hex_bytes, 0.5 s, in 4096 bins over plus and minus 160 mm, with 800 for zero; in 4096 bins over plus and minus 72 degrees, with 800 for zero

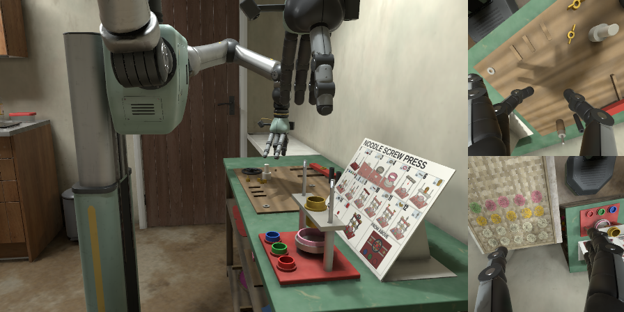R 104 29 485, 0 100 0, -2 0 100, 126, tips 0 -75 145, 23 74 147, 0 74 147, -23 74 147. L 183 304 1369, -1 100 -1, 48 1 88, 49, tips 0 39 145, 23 -100 132, 0 -28 146, -23 -101 131. Base. Camera 469, 0 22 98, 100 1 0

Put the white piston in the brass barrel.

80280B7FB800800800000800800800800800800800800800800800800BF8C7D9E17FA7FA8CEB438007AE80080080080080080E7FF800800800800800800
